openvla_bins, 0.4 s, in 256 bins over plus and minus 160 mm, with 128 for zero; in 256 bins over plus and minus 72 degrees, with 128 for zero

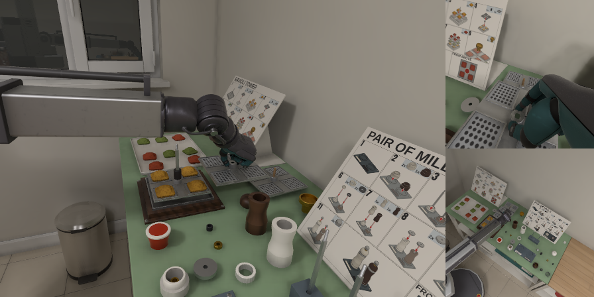R 28 38 768, -23 64 73, 93 -8 36, 2, tips 15 31 121, 16 65 123, 7 33 70, -8 28 64, -17 31 56. Base. Camera 452, 4 -92 -40

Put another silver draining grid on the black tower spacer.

111 100 114 128 128 128 0 128 128 128 128 128 128 128 128 128 128 128 128 128 128 128 128 128 128
